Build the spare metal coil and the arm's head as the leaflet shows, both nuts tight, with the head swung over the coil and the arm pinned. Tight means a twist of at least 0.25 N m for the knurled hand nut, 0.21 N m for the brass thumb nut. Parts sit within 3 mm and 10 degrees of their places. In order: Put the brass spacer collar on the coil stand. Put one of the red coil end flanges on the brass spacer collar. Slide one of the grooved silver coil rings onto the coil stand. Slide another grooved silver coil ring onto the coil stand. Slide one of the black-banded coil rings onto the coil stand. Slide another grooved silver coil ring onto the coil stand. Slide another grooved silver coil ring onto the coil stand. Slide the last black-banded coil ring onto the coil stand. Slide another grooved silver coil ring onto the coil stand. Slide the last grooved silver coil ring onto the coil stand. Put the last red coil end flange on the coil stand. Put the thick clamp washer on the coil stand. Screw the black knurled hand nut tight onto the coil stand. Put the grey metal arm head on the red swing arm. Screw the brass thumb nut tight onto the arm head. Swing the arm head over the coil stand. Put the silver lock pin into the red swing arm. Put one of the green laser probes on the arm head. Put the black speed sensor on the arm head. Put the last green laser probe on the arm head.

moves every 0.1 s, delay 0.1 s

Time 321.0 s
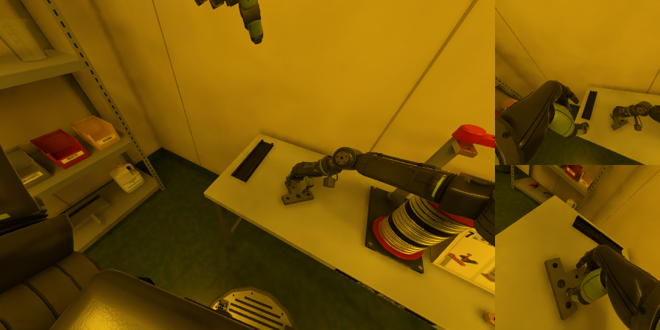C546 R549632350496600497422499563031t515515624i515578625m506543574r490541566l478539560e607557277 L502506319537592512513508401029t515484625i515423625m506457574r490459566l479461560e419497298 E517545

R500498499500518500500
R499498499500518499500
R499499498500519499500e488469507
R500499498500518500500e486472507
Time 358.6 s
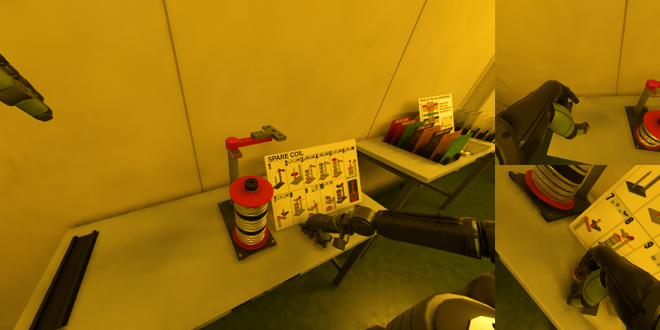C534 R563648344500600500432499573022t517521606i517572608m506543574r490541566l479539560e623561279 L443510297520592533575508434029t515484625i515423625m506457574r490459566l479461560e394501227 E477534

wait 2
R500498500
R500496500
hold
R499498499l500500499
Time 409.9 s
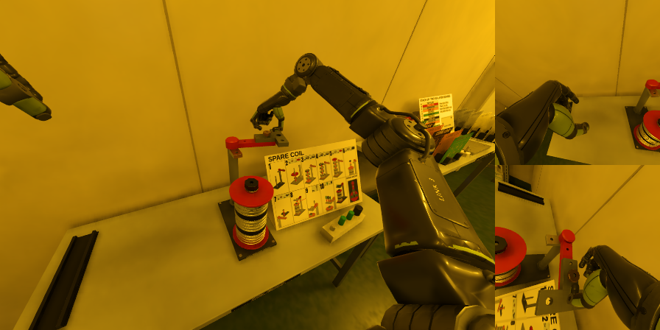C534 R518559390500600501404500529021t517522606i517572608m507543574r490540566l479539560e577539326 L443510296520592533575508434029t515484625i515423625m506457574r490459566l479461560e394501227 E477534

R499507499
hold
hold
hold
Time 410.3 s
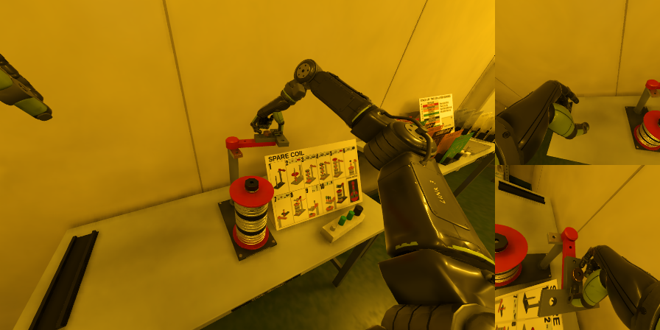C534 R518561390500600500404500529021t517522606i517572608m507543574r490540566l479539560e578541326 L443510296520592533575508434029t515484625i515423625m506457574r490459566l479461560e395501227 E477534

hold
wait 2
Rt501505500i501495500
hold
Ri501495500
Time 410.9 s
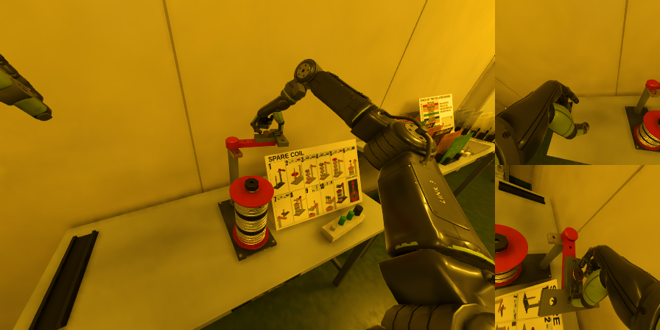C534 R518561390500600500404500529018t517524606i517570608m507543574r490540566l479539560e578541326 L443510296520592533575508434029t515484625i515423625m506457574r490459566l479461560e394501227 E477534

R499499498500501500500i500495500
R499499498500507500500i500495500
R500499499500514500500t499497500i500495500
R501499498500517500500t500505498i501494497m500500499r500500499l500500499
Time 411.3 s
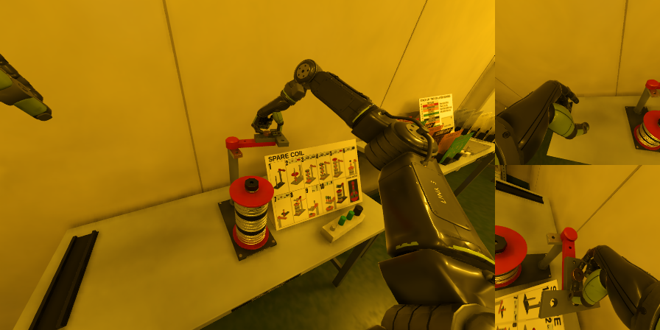C534 R518561389500600500407500536013t517526606i517565608m507543574r490540566l479539560e580541325 L443510296520592533575508434029t515484625i515423625m506457574r490459566l479461560e395501227 E477534

R501499498500517500500t502514495i503487493m500500497r500500497l501500497
R501499499500517500500t503521491i504482488
R501498499500518500500i503482489m500500497r500500497
R500498499500518500500t505522490i503479488m500500497r500500497l501500498e507495495
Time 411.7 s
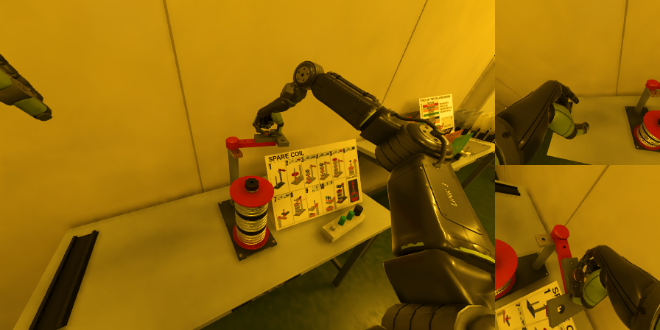C534 R518561389500600500417500556012t515527606i519564608m507543571r490540564l479539557e583540324 L443510296520592533575508434029t515484625i515423625m506457574r490459566l479461560e394501227 E477534

R500498499500518500500m500500497l500500498
R500499499500517500500m500500497r500500497l500500498
R501499500501516501500t509521490m500500497r500500497l500500498
R500499499501510501500
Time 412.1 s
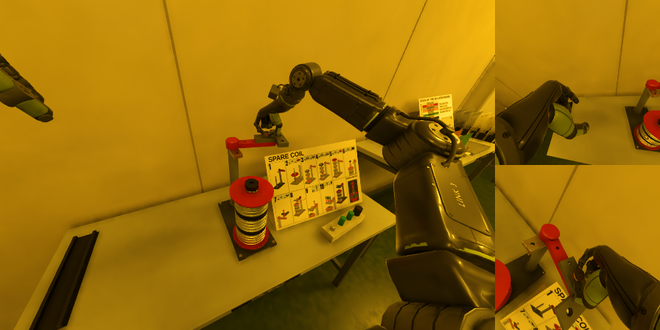C534 R518561390500600500437500578010t513529606i519564608m507543567r490540560l479539555e586539322 L443510297520592533575508434029t515484625i515423625m506457574r490459566l479461560e394501227 E477534

R498499498500504500500m500500497r500501497l500501498
R498499498
hold
R498499498501501500500m500501498r499501499l500501498
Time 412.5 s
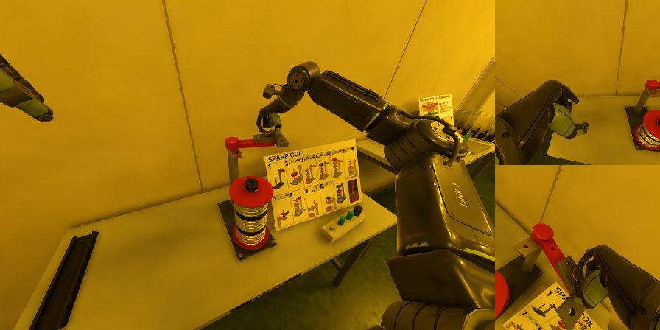C534 R518561390500600500442500582010t513529606i519564608m507544564r490541557l479540553e585538322 L443510297520592533575508434029t515484625i515423625m506457574r490459566l479461560e394501227 E477534

R498499497501507500500
R497499497500512500500
R497499497500515500500t510520489m500501500r500502499e499493498
R498499497500516500500
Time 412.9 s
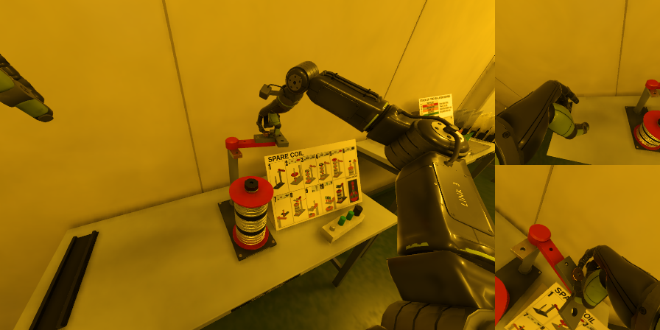C534 R518561389500600500453500588009t514529606i519563607m507545563r490542556l478541551e585537321 L443510297520592533575508434029t515484625i515423625m506457574r490459566l479461560e394501227 E477534

R499499497500516500500i503481489l500501500
R499498498500515500500
R499498498500509500500
hold
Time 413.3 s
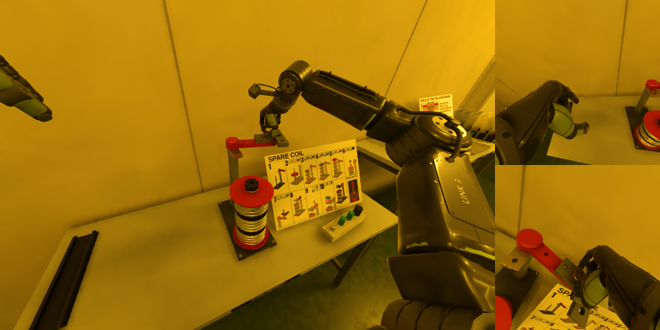C534 R518561389500600500473500596010t514529606i518563607m507545563r490543556l478542551e584535321 L443510296520592533575508434029t515484625i515423625m506457574r490459566l479461560e394501227 E477534

hold
Rt508516493i503485493
Rt503506498i501494498
Rt500499500i500501500
Rt500496501i499502500
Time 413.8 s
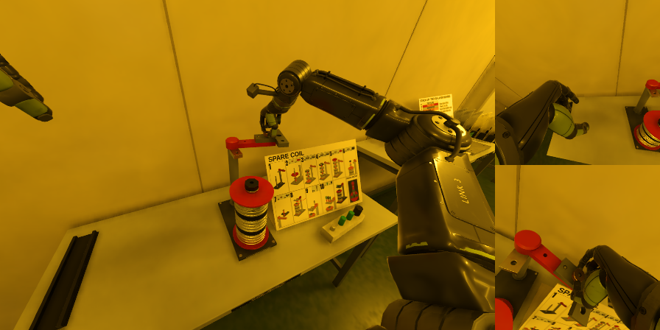C534 R518561389499600500473500596011t513529607i518564608m507545563r490543556l478542551e584535322 L443510296520592533575508434029t515484625i515423625m506457574r490459566l479461560e394501227 E477534

Rt500494500i499504499
Rt502491500i498508499m500499505r500498504l501498503
Rt503493500i499509499m500499506l501497504
Rt503498499i499505500m500500506r500498507l500499504
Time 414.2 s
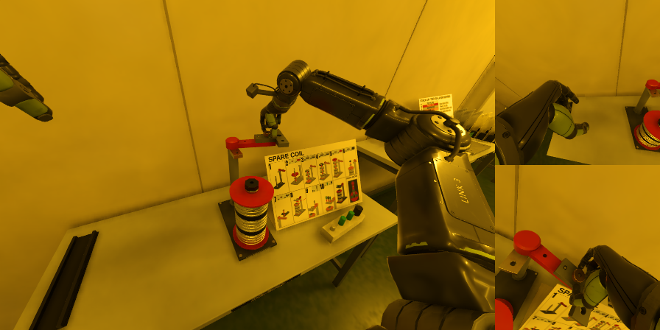C534 R518561389500600500474500597021t513521607i517570607m507544565r490542558l478541552e584535321 L443510296520592533575508434029t515484625i515423625m506457574r490459566l479461560e394501227 E477534

Ri500501500m500500506r500500504l500499502
Ri500499500m500499505r500500504l500500502
Rt501501500i500499500m500499504r500500502
Rr500500502l501500502
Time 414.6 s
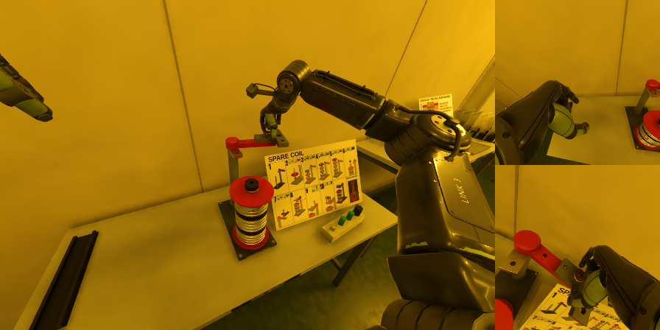C534 R518561389500600500474500597022t516521606i517573607m507543573r490541564l478540556e584535322 L443510296520592533575508434029t515484625i515423625m506457574r490459566l479461560e394501227 E477534

R500498498500501500500r500500502
R501498494500503500500l500500502
R502499489501506500500r500499501l500500502
R502499485501508499500
R502499483500508499500
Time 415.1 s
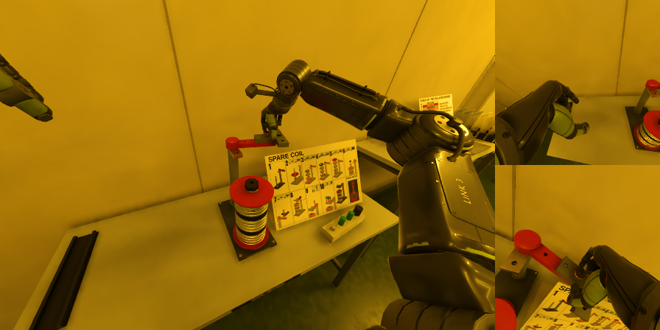C534 R518561386500600501480499598023t517522606i516575608m507543574r490540566l478539559e585535320 L443510296520592533575508434029t515484625i515423625m506457574r490459566l479461560e394501227 E477534

R501499480499511500500i501496500
R500499476499514500500
R497499474499516500500i501495500
R494500474500517500500i500495499e493488499
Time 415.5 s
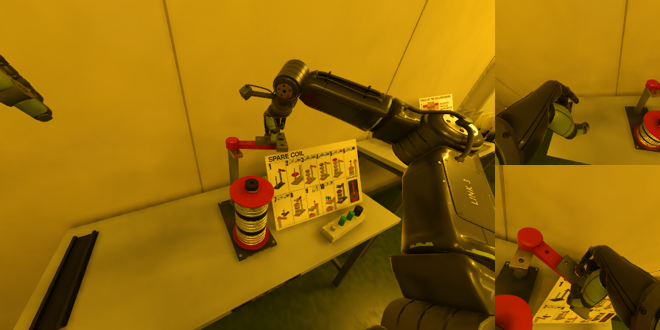C534 R519561378500600500498500600023t517521606i517575608m507543574r490540566l478539559e586533320 L444510296520592533575508434029t515484625i515423625m506457574r490459566l479461560e394501227 E477534

R492500474500517499500i500495499e489488501
R490499474499517499500i500495499e484490504
R488499475499517500500e482490505
R486499476500517500500i500495499e479488504
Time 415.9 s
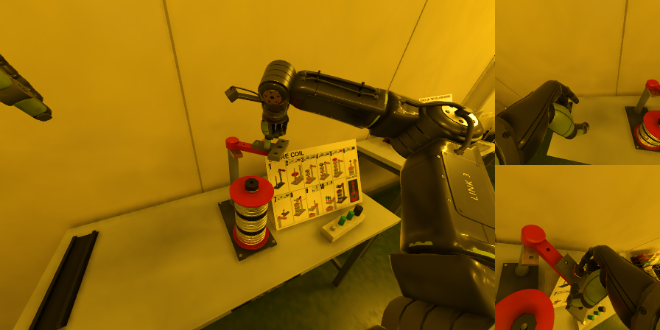C534 R515561367500600500525500597022t517522606i517573608m507543574r490540566l478539559e580528321 L443510296520592533575508434029t515484625i515423625m506457574r490459566l479461560e395501227 E477534

R484499478500517499500e475484503
R482499479499517499500e472480501
R481498481499516500500e472479498
R482499484500514500500e473480497
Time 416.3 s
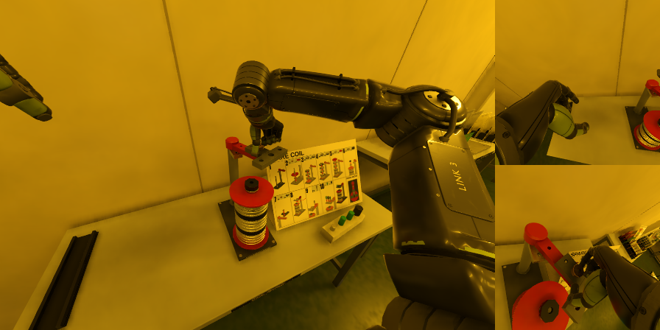C534 R508561359500600500549500587021t517522606i517572608m507543574r490540566l478539559e569520321 L444510296520592533575508434029t515484625i515423625m506457574r490459566l479461560e394501227 E477534

R484499487500512500500e476482495
R486499490500510500500e479483494
R488499492499507500500e483487495
R489498493499504500500e486490496
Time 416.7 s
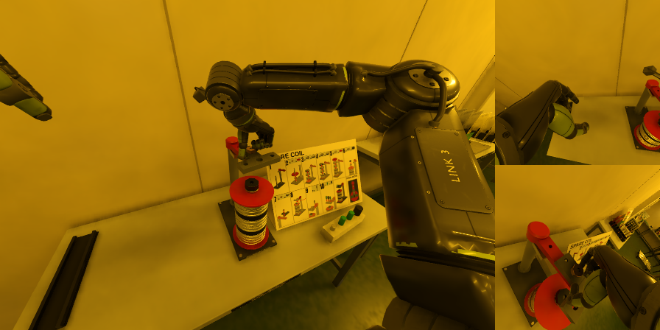C534 R502561354501600500564499577021t517522606i517572608m507543574r490540566l478539559e560513319 L443510296520592533575508434029t515484625i515423625m506457574r490459566l479461560e395501227 E477534

R491499494500502500500i500497499e489492496
R491499494500501501500e491493496
R492498495500501501500e492493496
R492498495e492493496
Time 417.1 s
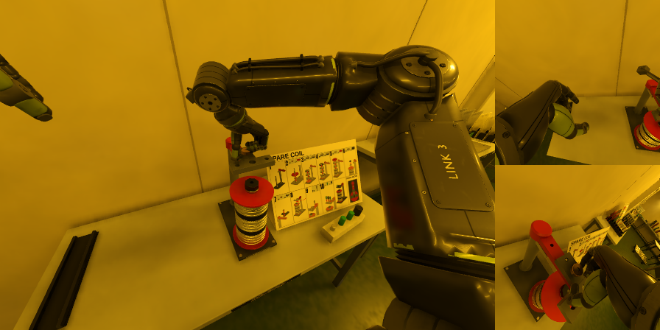C534 R499561352500600500567500574022t517522606i516573608m507543574r490540566l478539559e556510317 L443510296520592533575508434029t515484625i515423625m506457574r490459566l479461560e394501227 E477534

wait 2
Ri501492498
R495499497
R496499497i501496499
R500498499t500506499i501493498m500500499r500500499e501497497
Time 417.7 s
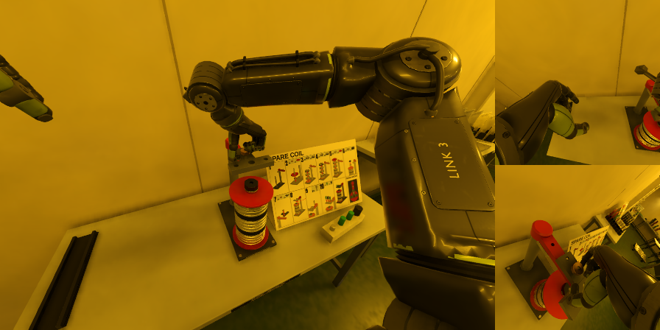C534 R498561352500600500568500574023t517521606i516576608m507543574r490540566l478539559e555509316 L443510296520592533575508434029t515484625i515423625m506457574r490459566l479461560e394501227 E477534

R504495500t501514496i502486495m500500497r500500497l500500498e504494494
R506485500t502520493i504480491l501500497e505490490
R508476499500497500500t502517494i504482492m500500497r500500497e509489489
R522478498500492500500t501509497i502487494m500500497r500500497l501501498e527495490
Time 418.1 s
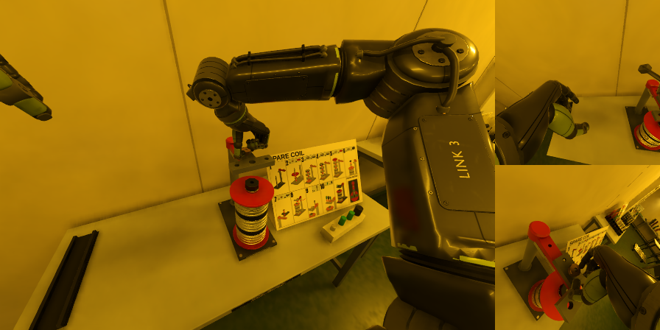C534 R501557353500600500567500574001t518537602i519562603m507544571r490540563l479540557e558505313 L443510296520592533575508434029t515484625i515423625m506457574r490459566l479461560e395501227 E477534

R539487497500489500500t498484506i497512507m500500504r500500502l500500502e548503490
R549501496500487501500t498482506i497514506r500500502l500499504
R550513496500487500500i498513506m500499503l500499503
R546523497500487500500m500500501r500500502
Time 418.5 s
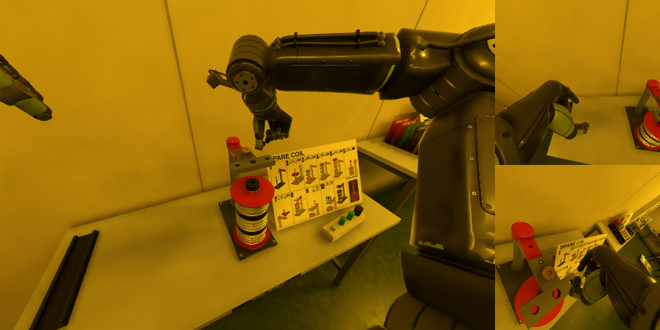C534 R518554351500600500553500585013t517527606i517568606m507543574r490540564l479539559e582511309 L443510296520592533575508434029t515484625i515423625m506457574r490459566l479461560e395501227 E477534

R542528496500487500500
R539531496500487500500
R538532496500487500500
R537534496500488500500
